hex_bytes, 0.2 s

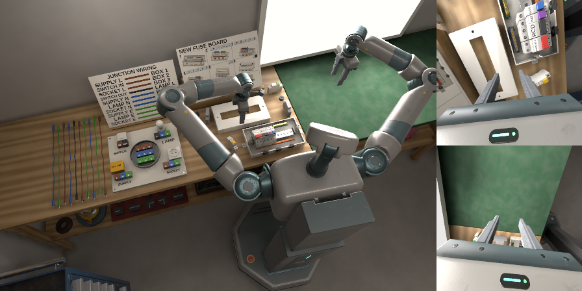R 543 1169 981, 0 100 0, 25 0 -97, 56. L 76 1289 847, 0 100 0, 11 0 -99, 56. Base. Camera 1408, -3 88 47, 100 3 0

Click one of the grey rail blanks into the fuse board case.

8008008008008008008FA5896C980180A7EB87F902800800800
